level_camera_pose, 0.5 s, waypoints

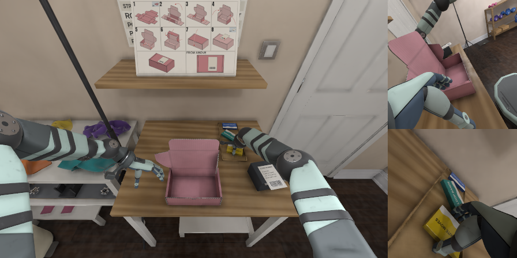R 234 656 557, -1 100 1, 32 0 95, 70, tips 13 -2 104, 18 81 105, 4 81 105, -11 81 102. L -175 549 292, 11 94 -33, -95 0 -32, 81, tips 13 11 103, 17 -89 104, 3 -89 105, -11 -90 102. Base. Head 0 42. Camera 1456, 0 67 74, 100 0 0
R559664389499600501532500595070t500500500i500500500m500500500r500500500 L456637323511594467405500468081t500500500i500500500m500500500r500500500 B500500500 E500500

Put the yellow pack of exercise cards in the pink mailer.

R559664389499600501532499595055t500510500i500491500m500491500r500491500 Li500499500
